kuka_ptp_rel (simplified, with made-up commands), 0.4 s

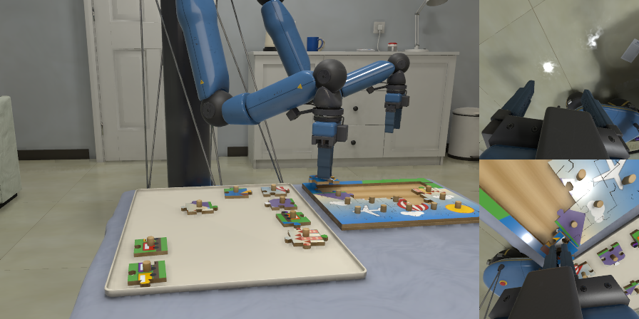R joints 1 7 107 0 -114 -10, 466 -222 55, 0 -1 -100, 16 -99 1, 10. L joints 28 17 97 0 -113 -28, 473 428 72, 0 0 -100, 0 -100 0, 94. Torso joints 327. Base. Camera 810 -1152 322, -51 82 -24, 85 53 0

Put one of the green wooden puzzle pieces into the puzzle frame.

R: PTP_REL {A1 -1.31, A2 0.84, A3 -1.40, A4 -0.06, A5 0.72, A6 3.31}
R: GRIP(0.4)
